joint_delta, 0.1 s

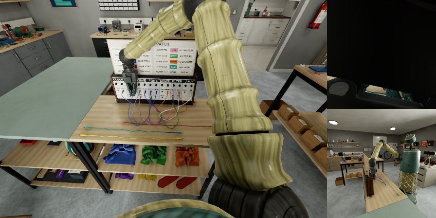R joints 132 26 18 85 -38 -56 56, 846 -348 123, 0 0 -100, -64 -76 0, 8. Torso joints 624. Base. Head -37 40. Camera 116 -51 622, 61 -46 -65, -60 -80 0

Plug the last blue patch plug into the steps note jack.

R503498498503498504503520
